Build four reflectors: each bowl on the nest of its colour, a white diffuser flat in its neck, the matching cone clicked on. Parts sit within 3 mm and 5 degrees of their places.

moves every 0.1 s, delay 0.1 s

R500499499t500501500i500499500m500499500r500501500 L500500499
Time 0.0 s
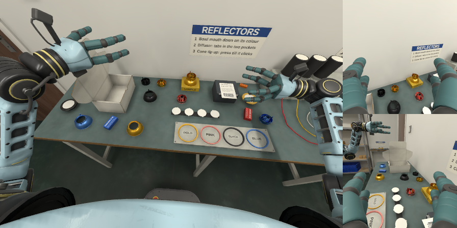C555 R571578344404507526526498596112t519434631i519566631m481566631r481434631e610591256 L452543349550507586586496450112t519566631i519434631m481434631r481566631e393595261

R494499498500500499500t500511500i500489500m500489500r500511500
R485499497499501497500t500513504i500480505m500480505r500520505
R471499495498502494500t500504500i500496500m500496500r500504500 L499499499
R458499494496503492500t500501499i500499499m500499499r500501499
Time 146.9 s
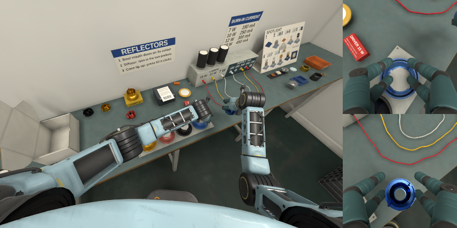C555 R583637364512584553598500478049t519468631i519533631m481534631r481467631e567612262 L544646356526585546587500451023t519520631i519480631m481480631r481521631e463594292

Rm500478495 Lm500497500r500503501
L498504500r500502501
Lr500501500
Lm500498501r500501500
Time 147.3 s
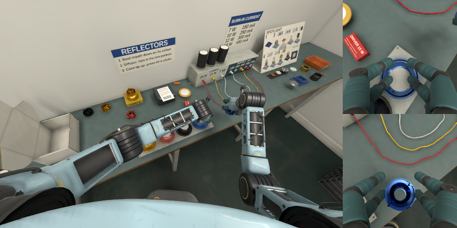C555 R583637364512584553598500478049t519468631i519533631m481534631r481467631e567612262 L544647356526585547587500451023t519520631i519480631m481479631r481522632e463594292

Rr500521496 L499503499500499500500r500499500
Rm500477495 L499503499500498500500
Rr500521495 L499502499500497500500
L498502500499497500500r500499500
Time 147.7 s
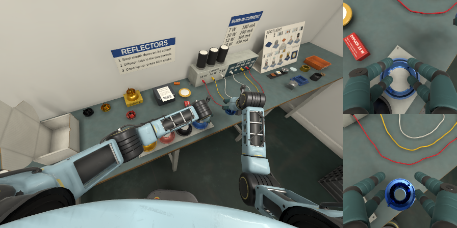C555 R583637364512584553598500478049t519468631i519533631m481533631r481466631e567612262 L544647356525585547588501452023t519520631i519480631m481479631r481521632e464593291

Rm500477494r500522495 L498502500499496500500
Lm500499501
L498502499500497499500r500498499
hold
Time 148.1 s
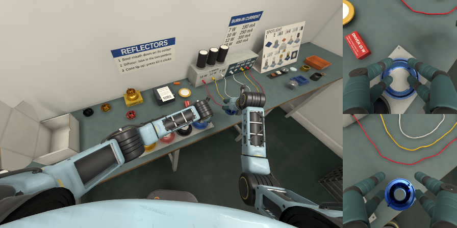C555 R583637364512584553598500478049t519468631i519533631m481533631r481466631e567612262 L543647356523585547589501455023t519520631i519480631m481479631r481522632e465593291

L498502499500498499500m500499501
Rr500523495
Rm500476494 Lr500497500
Lm500500501
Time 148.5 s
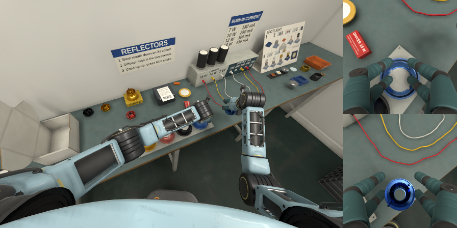C555 R583637364512584553598500478049t519468631i519533631m481533631r481466631e567612262 L543647356523585548590500457023t519520631i519480631m481479631r481521631e465593291

Lr500497499
hold
Rr500524494 Lr500496499
L499502500500499500500r500496499
L499502500500498500500m500501500
